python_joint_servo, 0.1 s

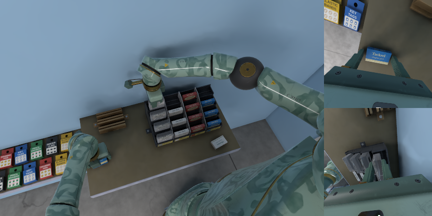R joints 95 -15 -121 39 -89 88 -53, 534 51 140, -2 -1 -100, 97 -25 -1, 21. L joints 60 53 -79 84 96 -85 49, 470 353 15, 2 -1 -100, -13 -99 0, 78. Torso joints 445. Base. Camera 157 265 869, 40 -28 -87, -53 -85 3
right.servo_j([1.658, -0.258, -2.113, 0.673, -1.545, 1.533, -0.924])
right.gripper.move(0.021)
left.servo_j([1.054, 0.924, -1.379, 1.460, 1.682, -1.482, 0.853])
left.gripper.move(0.078)
torso.move(0.445)
base.move(0.000, 0.000, 0.000)

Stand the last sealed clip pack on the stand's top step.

right.servo_j([1.628, -0.274, -2.123, 0.634, -1.550, 1.526, -0.935])
right.gripper.move(0.018)
left.servo_j([1.055, 0.919, -1.379, 1.450, 1.684, -1.483, 0.847])
